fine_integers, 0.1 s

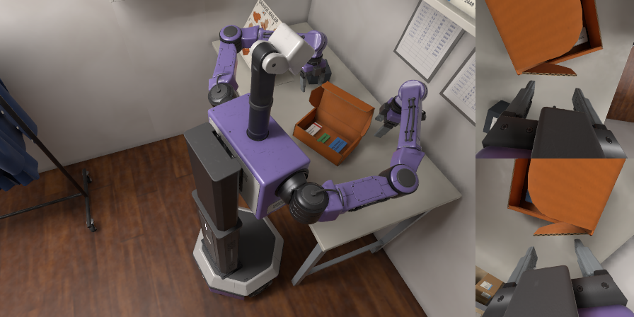R 595 -91 190, -4 16 -99, 73 68 8, 73. L 512 236 190, 5 -17 -98, -97 24 -8, 73. Base. Camera -308 -458 1086, 30 48 -82, 86 -52 1
59514,-9108,19021,-12083,-27765,-2017,7327,51193,23558,18987,18841,-24147,2487,7342,0,0,0

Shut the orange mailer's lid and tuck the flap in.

59579,-6393,18204,-11994,-27420,-1633,6227,52566,21022,18172,18663,-23824,2133,6242,-1,0,-3
